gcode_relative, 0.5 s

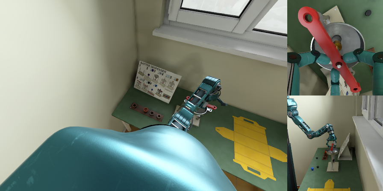R 577 -165 256, 0 2 -100, -58 81 1, 27, tips 0 -19 135, 22 13 136, -18 10 135. Base. Camera 90 34 875, 46 26 -85, 50 -87 0

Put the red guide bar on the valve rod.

G91 G1 X0.0 Y0.6 Z-26.4 A0.0 B0.0 C0.0 S12.5
